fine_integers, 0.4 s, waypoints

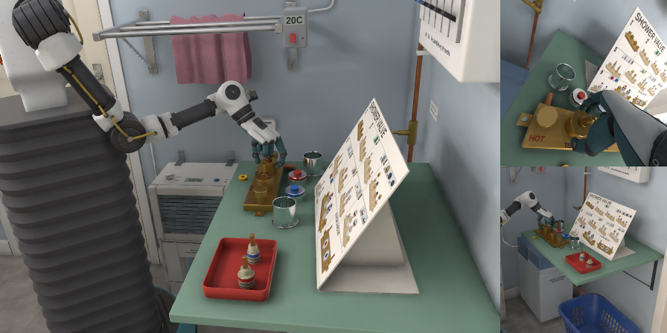R 517 -285 62, -1 0 -100, 58 -81 0, 54, tips 15 12 124, 24 81 125, 6 81 125, -10 39 64, -22 39 58. Base. Camera 10 -1321 592, 36 83 -43, 90 -42 -7
51691,-28538,6193,29915,9587,-128,5446,1505,1185,12440,2412,8135,12549,610,8127,12533,-993,3944,6350,-2175,3918,5803,0,0,0

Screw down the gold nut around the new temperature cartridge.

51677,-28578,6190,22568,21877,4,5419,1510,1178,12441,2406,8094,12539,612,8121,12530,-994,4048,6542,-2136,3916,5987,2,-4,0
